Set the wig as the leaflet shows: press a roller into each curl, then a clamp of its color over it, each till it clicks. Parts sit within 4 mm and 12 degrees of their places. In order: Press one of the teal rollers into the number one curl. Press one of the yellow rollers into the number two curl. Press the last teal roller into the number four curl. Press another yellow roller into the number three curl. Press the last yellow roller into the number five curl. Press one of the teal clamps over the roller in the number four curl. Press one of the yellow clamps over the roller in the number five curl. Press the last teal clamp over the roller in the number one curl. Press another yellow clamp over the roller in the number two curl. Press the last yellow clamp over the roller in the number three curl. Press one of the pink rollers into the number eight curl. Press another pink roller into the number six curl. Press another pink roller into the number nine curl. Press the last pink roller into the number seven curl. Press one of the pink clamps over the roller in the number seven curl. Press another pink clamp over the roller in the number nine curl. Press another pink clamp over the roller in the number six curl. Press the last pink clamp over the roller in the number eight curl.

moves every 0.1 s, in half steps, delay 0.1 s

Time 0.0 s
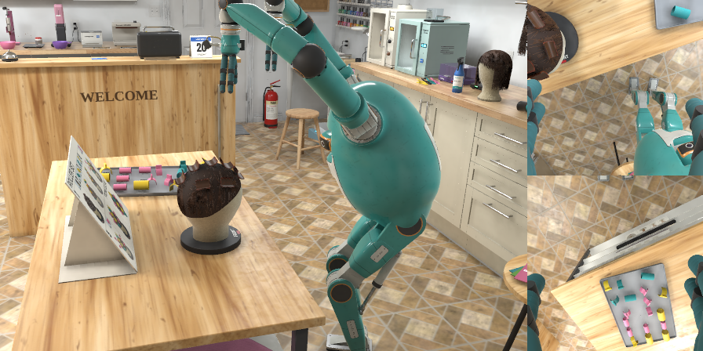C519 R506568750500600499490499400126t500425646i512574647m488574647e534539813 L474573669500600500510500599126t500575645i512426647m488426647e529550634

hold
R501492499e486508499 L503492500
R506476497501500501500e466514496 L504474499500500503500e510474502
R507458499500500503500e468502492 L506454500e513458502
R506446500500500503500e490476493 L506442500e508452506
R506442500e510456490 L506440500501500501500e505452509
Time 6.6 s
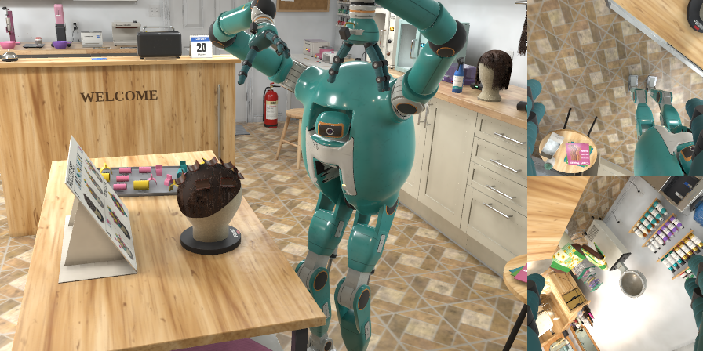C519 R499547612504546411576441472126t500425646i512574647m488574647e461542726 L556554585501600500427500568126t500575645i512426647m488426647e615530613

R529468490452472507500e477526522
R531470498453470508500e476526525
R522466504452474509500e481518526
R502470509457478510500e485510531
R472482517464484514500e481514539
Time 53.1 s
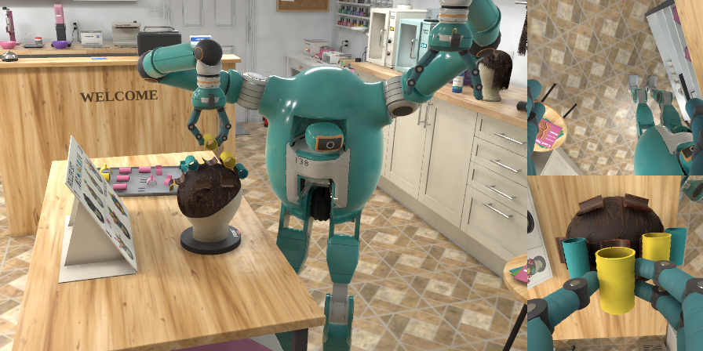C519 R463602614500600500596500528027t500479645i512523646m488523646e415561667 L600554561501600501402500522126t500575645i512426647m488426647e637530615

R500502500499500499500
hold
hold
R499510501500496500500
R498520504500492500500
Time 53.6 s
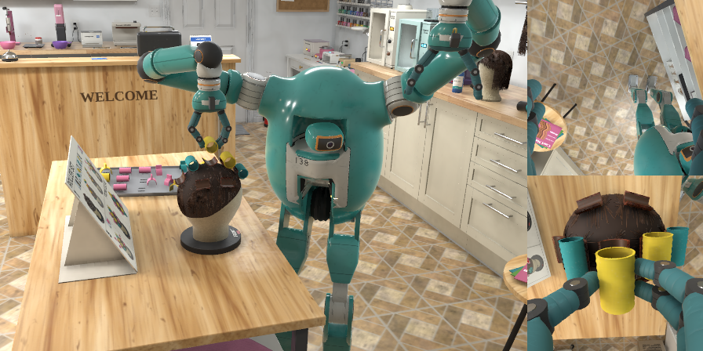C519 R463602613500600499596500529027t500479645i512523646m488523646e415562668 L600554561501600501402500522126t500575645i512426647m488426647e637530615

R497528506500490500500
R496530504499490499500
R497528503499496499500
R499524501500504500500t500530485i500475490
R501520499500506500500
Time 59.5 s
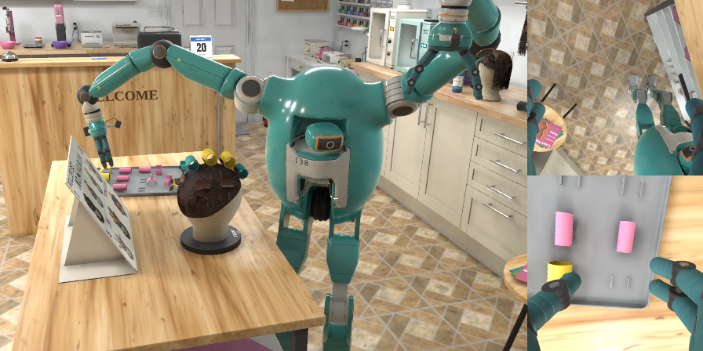C519 R359651714516599495527491404063t500460645i512539646m488539647e415558716 L600554561500600501402500522126t500575645i512426647m488426647e637530615

R465522562509520522500
R473524550508516520500
R480524535505512514500
R488522522504508507500
R493516510504504504500
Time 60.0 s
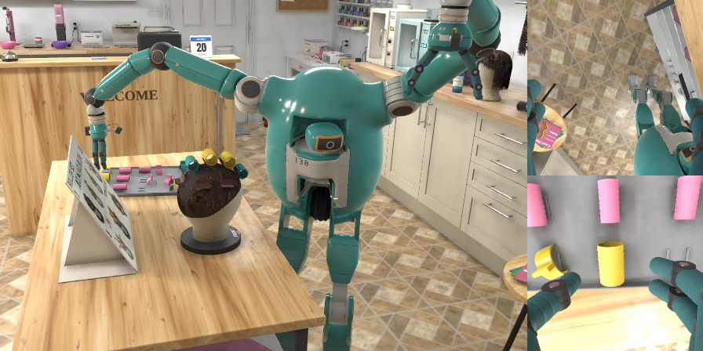C519 R352657726501600499514499401063t500460645i512539646m488539647e414561715 L600554561500600501402500522126t500575645i512426647m488426647e637530615

hold
hold
hold
R500512500t500504500i500496500m500496500
R497526500499498501500t500505500i500495500m500495500
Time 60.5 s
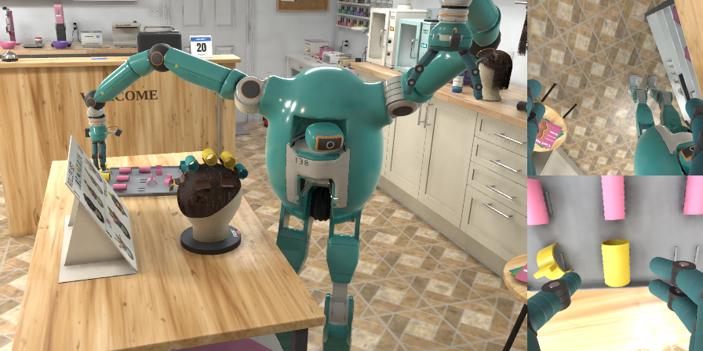C519 R351659726500600500513500401062t500460645i512539646m488539647e413561714 L600554561500600500402500522126t500575645i512426647m488426647e637530615

R497534500t500505500i500495500m500495500
R499536499t500505500i500495500m500495500
R499534499t500505500i500495500m500495500
R500528500t500505500i500495500m500495500
R501522501t500505500i500495500m500495500
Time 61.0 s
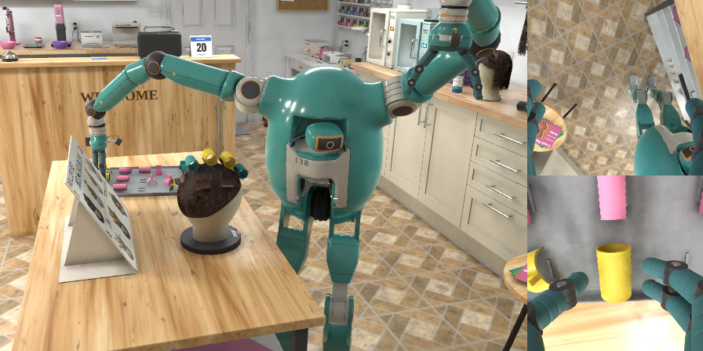C519 R351668726500600500514500401046t500468645i512531646m488531647e411568711 L600554561501600501402500522126t500575645i512426647m488426647e637530615

R500516500t500504500i500495500m500494500
Rt500504500i500495500m500494500
R499502501t500505500i500495500m500494500
Ri500495500m500494500
Rt500504500i500495500m500494500
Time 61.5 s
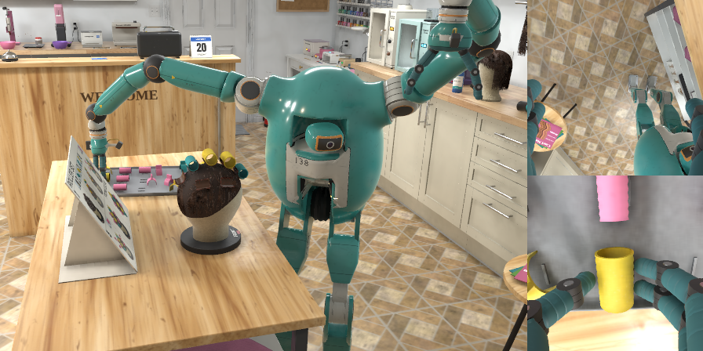C519 R351670726500600500514500401032t500475645i512524646m488523647e410569710 L600554561501600501402500522126t500575645i512426647m488426647e637530615

Rt500504500i500495500m500499499
R500498500t500507498i500495499m500494498
R500484500t500519493i500486495m500484494
R501466499t500529486i500478491m500476491
R502444496499500499500t500531485i500476490m500474490
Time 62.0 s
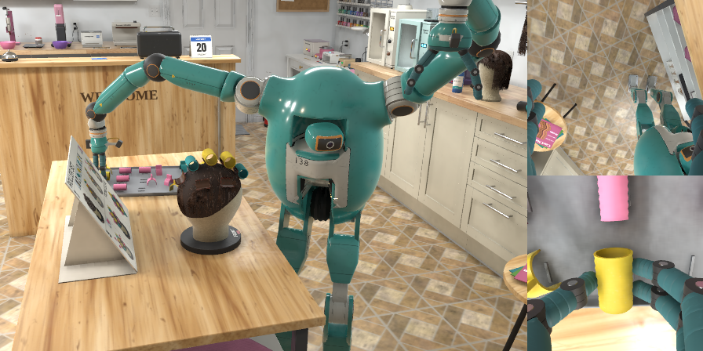C519 R351666726500600500514500401027t500477645i512521646m488521646e411566712 L600554561501600501402500522126t500575645i512426647m488426647e637530615

R506432489499496496500i500476490
R517438468496488490500
R530454445494480484500
R540474431492474480500
R545484425491470478500
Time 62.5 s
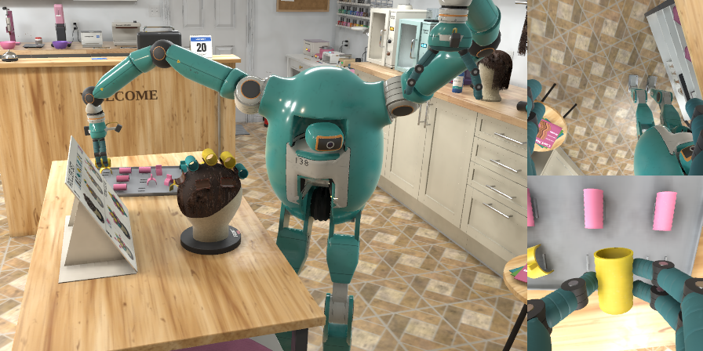C519 R357652715510599497527494404027t500478644i512521646m488521646e415557716 L600554561501600501402500522126t500575645i512426647m488426647e637530615

R548486423491470478500
R548484423491470478500
R548482420491470478500
R551482420488472478500
R553480419487472480500
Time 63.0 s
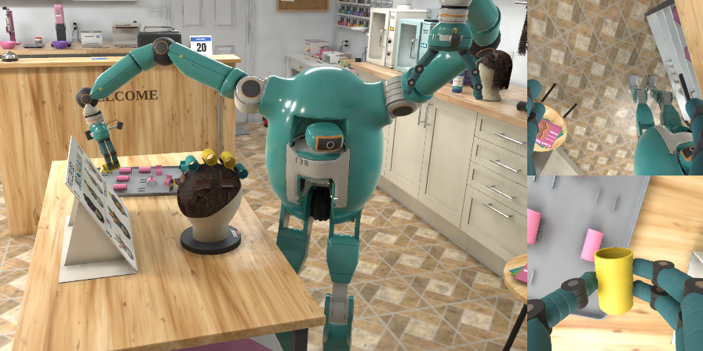C519 R371648694530595494550479416027t500478644i512521646m488521646e416556715 L600554561501600501402500522126t500575645i512426647m488426647e637530615

R553478419487470480500
R553476419489470480500
R553476416488472481500
R554474414487472480500
R556472416487470480500
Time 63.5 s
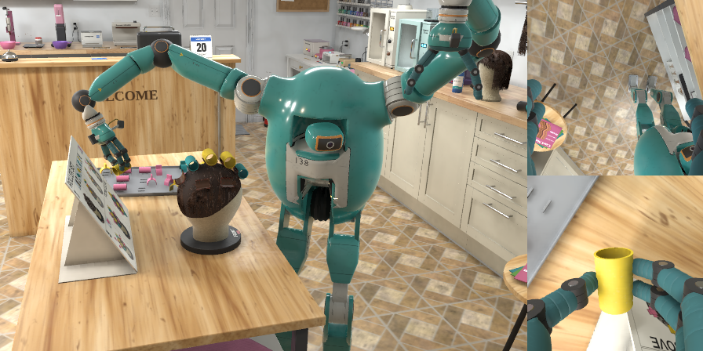C519 R386641672548587495566460436027t500478644i512521646m488521646e414558712 L600554561501600501402500522126t500575645i512426647m488426647e637530615

R556472416485470481500
R554472414487472482500
R554470414487472482500
R556470413485470481500
R556468413485470481500
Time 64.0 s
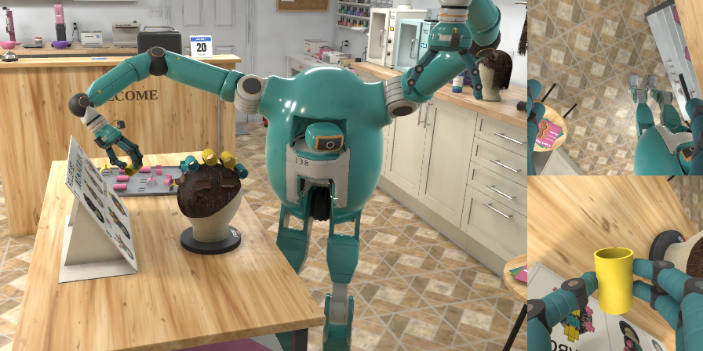C519 R402632649563578500572442463027t500478644i512521646m488521646e410564703 L600554561501600500402500522126t500575645i512426647m488426647e637530615

R553468413485472481500
R553468413487472482500
R553468413485470484500
R552468411485470484500
R550468413487470482500
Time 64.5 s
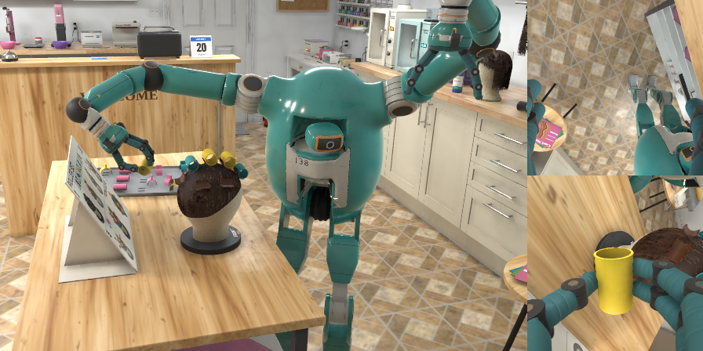C519 R416623625573568509568427491027t500478644i512521646m488521646e409574685 L600554561501600500402500522126t500575645i512426647m488426647e637530615

R549468414487470482500
R547470418488472484500
R547480432489476488500e527514415
R546490449492480491500e527498437
R539502472495488494500e514496468
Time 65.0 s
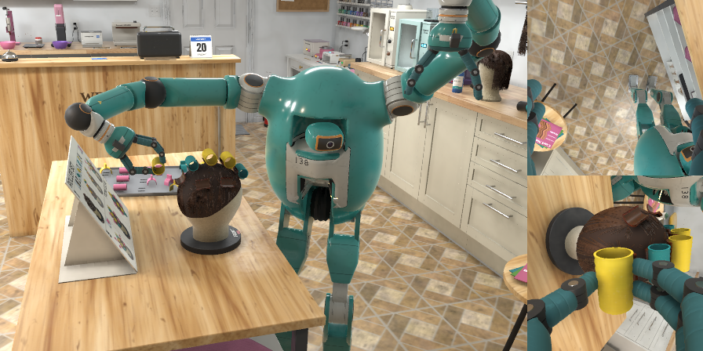C519 R429616606577560522558420515027t500478644i512521646m488521646e415579662 L600554561501600500402500522126t500575645i512426647m488426647e637530616

R532514490499494496500e503502492
R516510499499498499500
hold
hold
hold
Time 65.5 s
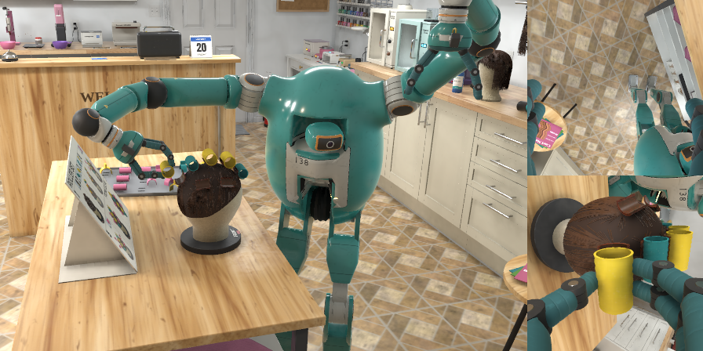C519 R433618605578559523556419518027t500478644i512521646m488521646e415579661 L600554561501600500402500522126t500575645i512426647m488426647e637530615

R507506502497498500500
R515512505493496498500
R520514506492496497500
R521516508493496498500
R520516506497498500500
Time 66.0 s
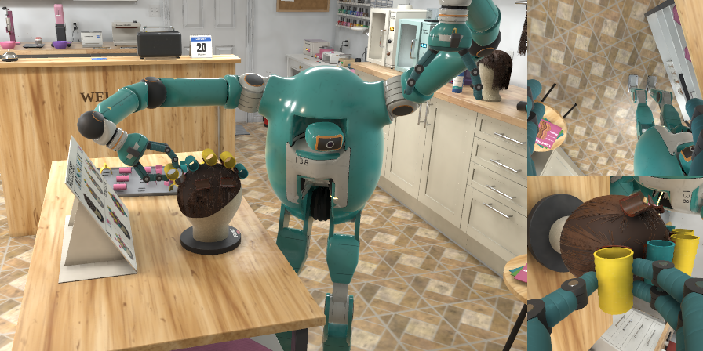C519 R437621606578559522554419524027t500478644i512521646m488521646e413580664 L600554561501600501402500522126t500575645i512426647m488426647e637530615

R517514503503502500500
R514510503504504502500
R514510506504504502500
R514512506
R517514506503500500500
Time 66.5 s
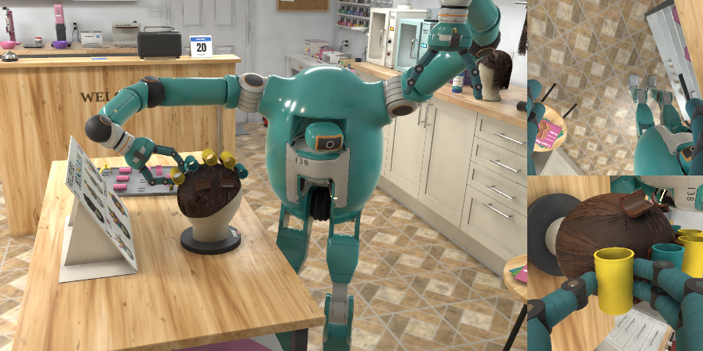C519 R440623607578559521556419520026t500478644i512522646m488521646e413580666 L600554561501600501402500522126t500575645i512426647m488426647e637530615

hold
R517512506
hold
hold
R508506503
R503502500
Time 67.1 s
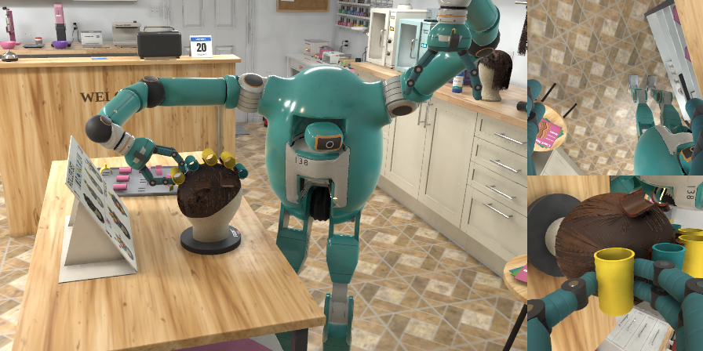C519 R440623607578559522556419520026t500478644i512522646m488521646e413580666 L600554561501600501402501522126t500575645i512426647m488426647e637530615

R500498500
R496496498
R496496498
hold
hold
R499498501t500523490i500481494m500480493
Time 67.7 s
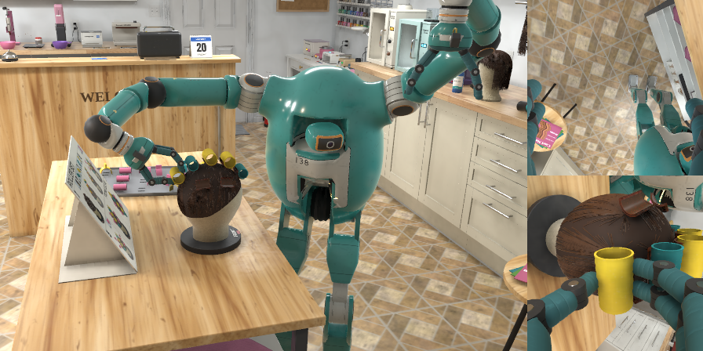C519 R439623607577559523556419520027t500478644i512522646m488521646e413580665 L600554561500600500402500522126t500575645i512426647m488426647e637530615

R501500501t500508497i500493498m500493498
Rt500499500i500501500m500501500
Rt500498500i500502500m500502500
R500500500t500498500i500503500m500503500
R497500500t500497500i500504500m500504500
R493496498i500503500
R489490497m500504500
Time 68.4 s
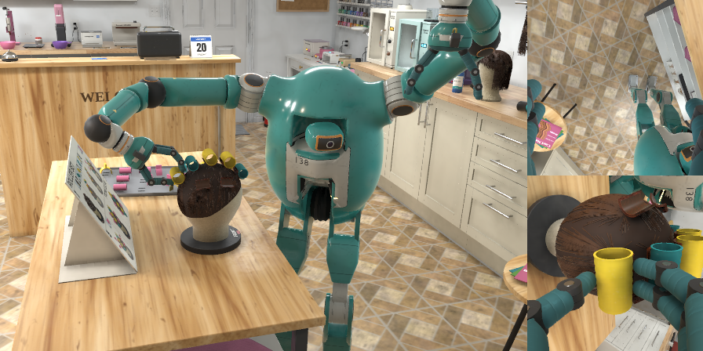C519 R439623607578559522556419520035t500473645i512526646m488525647e413580665 L600554561501600500402500522126t500575645i512426647m488426647e637530615

R483486494t500499500i500502500
R476484492t500499501
R478484493t500498501
R485488495
R492494497
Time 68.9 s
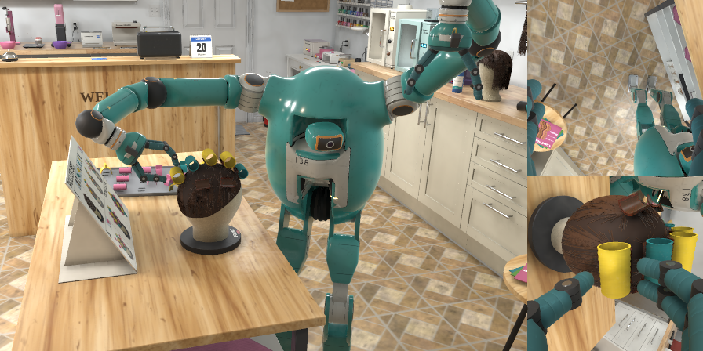C519 R434619605578559522556419520040t500471645i512528646m488528647e414580662 L600554561501600501402500522126t500575645i512426647m488426647e637530615

R497498500
hold
hold
R484496504500502500500t500503500i500497500m500497500
R468494510500506500500t500508498i500495499m500494499
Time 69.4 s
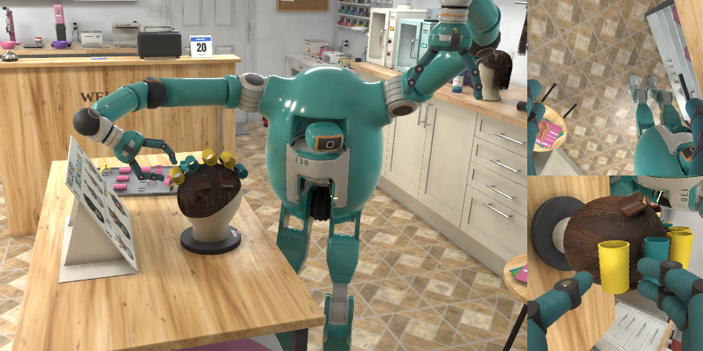C519 R432618605578559522556419520040t500471646i512528646m488528647e415580661 L600554561501600501402500522126t500575645i512426647m488426647e637530615

R465506530500512500500t500503500i500498500m500497500
R464522552500518500500t500509498i500494499m500493498
R466534575497526500500t500498501i500500501m500501500
R468538589497530500500
R471536601497532500500m500503501
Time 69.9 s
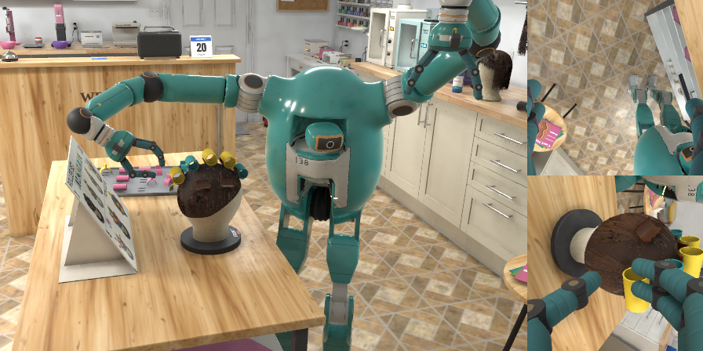C519 R423624620580559506559419509031t500476645i512524646m488524646e409576682 L600554561500600501402500522126t500575645i512426647m488426647e637530615

R472530602497534503500
R475524605496536504500
R476520607497536506500
R477518605498534507500
R479516607500534508500e540432572
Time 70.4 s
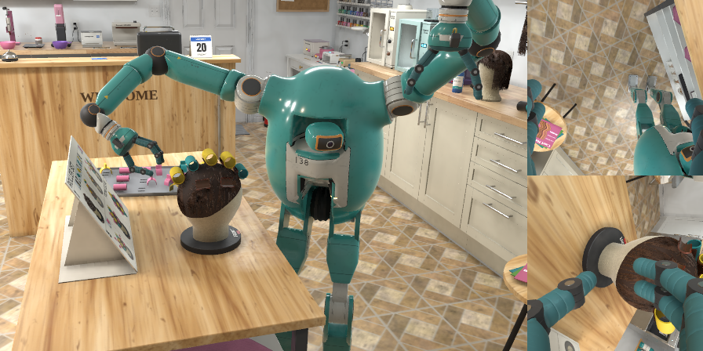C519 R416631648575562478562422492034t500474646i512524647m488525647e413558710 L600554561500600501402500522126t500575645i512426647m488426647e637530615

R482514607501534510500
R483510608504534513500
R484512607505534514500
R486512606506532516500
R489512606509530516500e549460542
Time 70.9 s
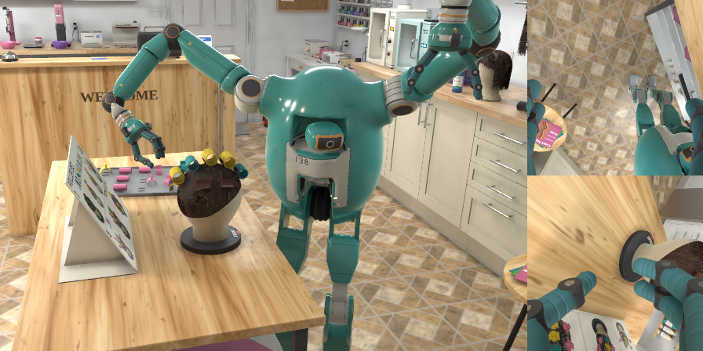C519 R411635676557571458565430469034t500474646i512524647m488525647e426542725 L600554561501600501402500522126t500575645i512426647m488426647e637530615

R492510606509530516500
R493512604512530516500
R496512605515528516500e540466514
R500514603518526516500e530464491
R502514605519526518500e519466474
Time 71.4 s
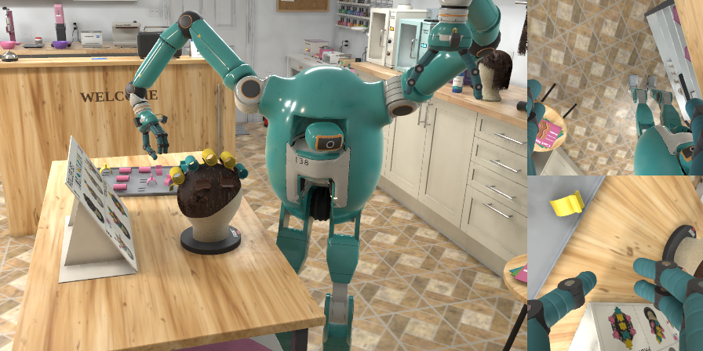C519 R409639705533583455562445444034t500474646i512524647m488525647e437533730 L600554561500600500402500522126t500575645i512426647m488426647e637530615

R503514603521524516500e508472465
R506516604522524515500e499482463
R513518602524524514500e490490463
R517518601525522512500e484498465
R522520600528522512500e479506468
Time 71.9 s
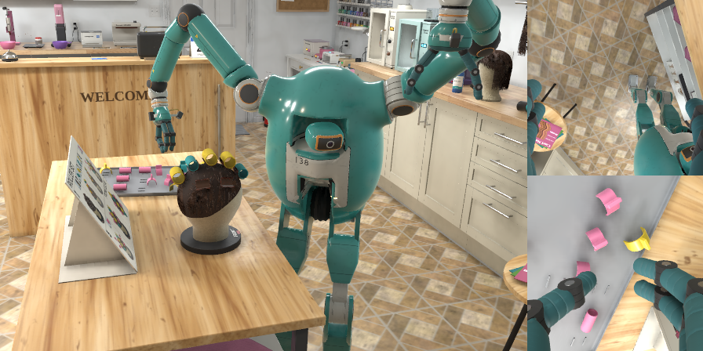C519 R411644733511594468553467422034t500474646i512524647m488525647e437529721 L600554561500600500402500522126t500575645i512426647m488426647e637530615

R524522597529522511500e471516469
R528524592528520507500e467524473
R531526586528518504500e463530477
R531528572525516504500e462536483
R527530559521514502500e465536489
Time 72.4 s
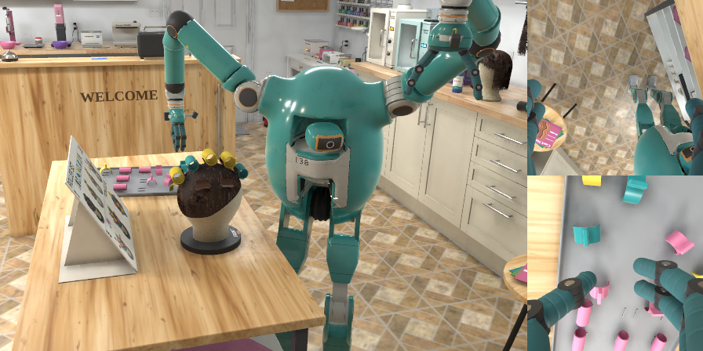C519 R418651758501600492538492408034t500474646i512524647m488525647e427536715 L600554561500600500402500522126t500575645i512426647m488426647e637530615

R520530539515508502500e471536492
R510524523510504502500e476530495
R504514510506502500500
hold
R501502499
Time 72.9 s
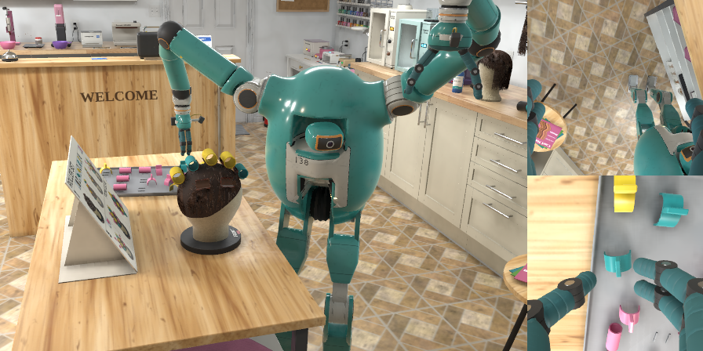C519 R421656764500600500534500406034t500474646i512524647m488525647e422542714 L600554561501600500402500522126t500575645i512426647m488426647e637530615

hold
R499502499t500505500i500496500m500496500
R497512497i500495500m500495500
R496522496t500505500i500495500m500495500e487522501
R493528495499498501500t500505500i500495500m500495500e482528498
